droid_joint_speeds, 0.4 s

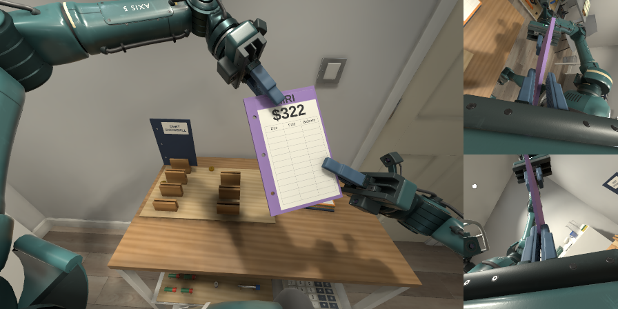R joints 48 56 -62 109 8 49 -66, 403 -72 1124, -4 92 40, 68 32 -66, 4. L joints 123 37 -106 84 -19 74 -10, 440 46 1222, -25 -74 -63, -68 -33 65, 18. Torso joints 395. Base. Head 17 37. Camera 112 26 1337, 76 24 -60, 30 -96 0

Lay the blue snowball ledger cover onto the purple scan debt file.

[0.00, 0.00, -0.01, -0.04, 0.00, 0.02, 0.02, 1.00, 0.04, 0.05, 0.03, -0.17, 0.01, 0.21, 0.00, 0.69, 0.000, 0.000, 0.000, 0.000, 0.00, 0.00]
